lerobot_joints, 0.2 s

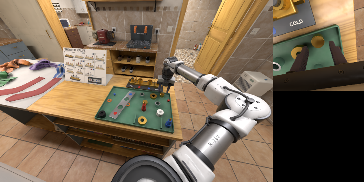R joints 50 104 -92 89 -77 88 40, 799 -46 923, 1 0 -100, -2 -100 0, 49. Torso joints 582. Base. Camera 251 21 1381, 72 19 -67, 25 -97 0
{"j1.pos": 49.6, "j2.pos": 104.1, "j3.pos": -92.2, "j4.pos": 88.8, "j5.pos": -76.5, "j6.pos": 87.8, "j7.pos": 39.6, "grip.pos": 45, "t1.pos": 582.2, "forward.pos": 0.0, "left.pos": 0.0, "turn_left.pos": 0.0}

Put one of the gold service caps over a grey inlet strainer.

{"j1.pos": 49.2, "j2.pos": 102.7, "j3.pos": -93.6, "j4.pos": 88.9, "j5.pos": -77.9, "j6.pos": 86.3, "j7.pos": 39.8, "grip.pos": 45, "t1.pos": 582.1, "forward.pos": 0.1, "left.pos": 0.0, "turn_left.pos": 0.0}
